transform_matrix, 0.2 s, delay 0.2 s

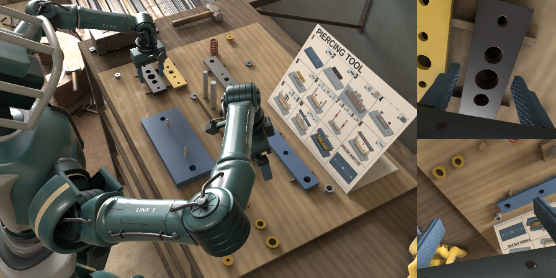R 459 -318 243, 23 -13 -96, 50 87 0, 110. L 564 283 39, 0 0 -100, -97 26 0, 64. Base. Camera -61 -720 1065, 43 48 -76, 74 -67 -1
right matrix: -0.835 0.500 0.229 0.459 0.483 0.866 -0.129 -0.318 -0.263 0.003 -0.965 0.243; gripper: 0.110
left matrix: -0.256 -0.967 0.002 0.564 -0.967 0.256 0.000 0.283 -0.001 -0.002 -1.000 0.039; gripper: 0.064
base: 0.000 0.000 0.000

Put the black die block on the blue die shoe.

left matrix: -0.256 -0.967 0.004 0.564 -0.967 0.256 0.000 0.284 -0.001 -0.004 -1.000 0.034; gripper: 0.020
